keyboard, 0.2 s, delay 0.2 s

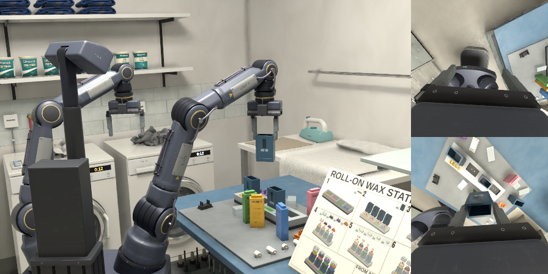R 190 315 1529, 0 100 0, 94 0 -33, 59. L -310 310 1690, 0 100 0, 100 0 -6, 110. Base. Camera 622, -1 20 98, 100 4 0

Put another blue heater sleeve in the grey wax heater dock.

R> f18 w21 e8 x5
